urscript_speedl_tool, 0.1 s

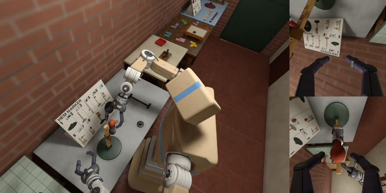R -106 804 402, -32 79 -52, 82 -4 -57, 67, tips 0 -42 146, 0 42 147. L -230 846 209, -54 45 72, -67 28 -68, 42, tips 0 29 146, 0 -29 146. Base. Camera 1121, 9 79 60, 99 -11 0

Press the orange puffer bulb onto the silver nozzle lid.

speedl(in_tool([0.020, -0.022, -0.123, 0.00, 0.00, 0.00]), a=5) # right
rq_move(118) # right
set_thumb([0.000, 0.000, 0.000]) # right
set_index([0.000, 0.000, 0.000]) # right
speedl(in_tool([0.000, 0.000, 0.000, 0.00, 0.00, 0.00]), a=5) # left
rq_move(169) # left
set_thumb([0.000, 0.000, 0.000]) # left
set_index([0.000, 0.000, 0.000]) # left
set_base([0.000, 0.000, 0.00])
